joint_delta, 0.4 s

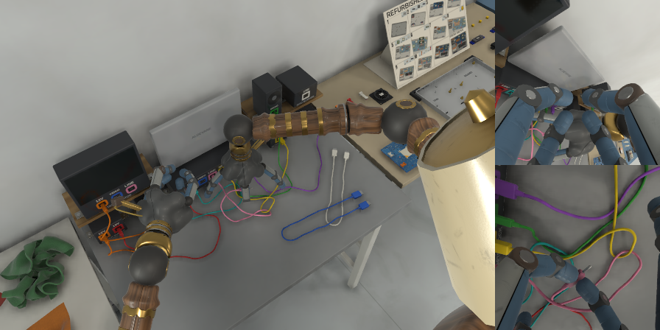R joints 26 73 -92 81 -107 85 84, 747 -67 63, 0 0 -100, -89 46 0, 4, tips 0 -13 163, 119 0 176, 0 11 163, -118 0 176. L joints 72 50 -90 125 41 -37 -148, 746 135 299, 78 -58 -25, 38 11 92, 25, tips 0 22 179, 22 0 178, 0 -22 179, -22 0 179. Torso joints 352. Base. Camera 87 302 1184, 52 -31 -80, -56 -83 -5

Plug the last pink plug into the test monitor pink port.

R506501499508501502501496t500507495i497500500m500491494r503500500 L500500500500500499500501t500501500i500500500m500500500r500500500 B500500500
